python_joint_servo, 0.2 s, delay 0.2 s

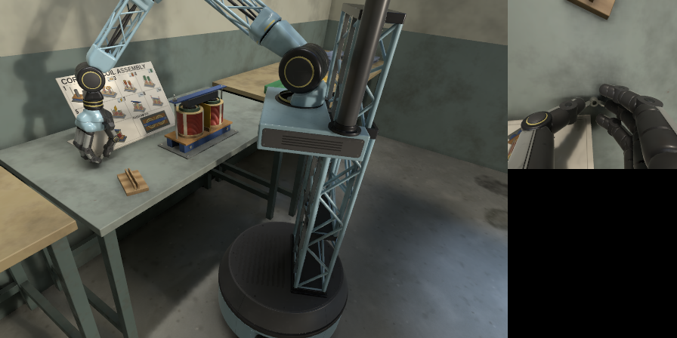R joints 17 55 31 100 -41 34 -21, 751 85 812, 5 6 -100, 53 84 7, 34, tips 0 -24 174, 30 20 176, 0 33 179, -30 18 176. Torso joints 532. Base. Camera 137 994 1394, 4 -85 -53, -99 -10 8
arm.servo_j([0.290, 0.954, 0.541, 1.739, -0.718, 0.594, -0.359])
arm.gripper.move(0.034)
arm.move_thumb(0.000, -0.024, 0.174)
arm.move_index(0.030, 0.020, 0.176)
arm.move_middle(0.000, 0.033, 0.179)
arm.move_ring(-0.030, 0.018, 0.176)
torso.move(0.532)
base.move(0.000, 0.000, 0.000)

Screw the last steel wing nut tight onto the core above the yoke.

arm.servo_j([0.371, 0.848, 0.614, 1.801, -0.677, 0.653, -0.398])
arm.gripper.move(0.019)
arm.move_thumb(0.000, -0.018, 0.173)
arm.move_index(0.030, 0.019, 0.176)
arm.move_middle(0.000, 0.018, 0.175)
arm.move_ring(-0.030, 0.018, 0.177)
